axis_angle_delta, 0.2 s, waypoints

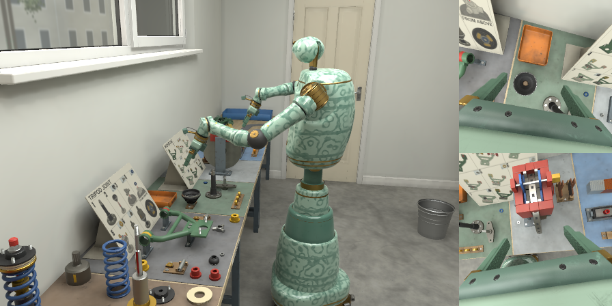R 410 -354 322, 49 3 -87, 6 -100 0, 110. L 632 183 241, 45 -2 -89, -4 -100 0, 110. Base. Camera 179 1991 838, 13 -95 -29, -99 -14 0

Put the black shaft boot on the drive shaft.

right position: 0.0 -0.1 -2.0
left position: 0.0 0.0 -2.0
base: 0.0 0.0 0.0
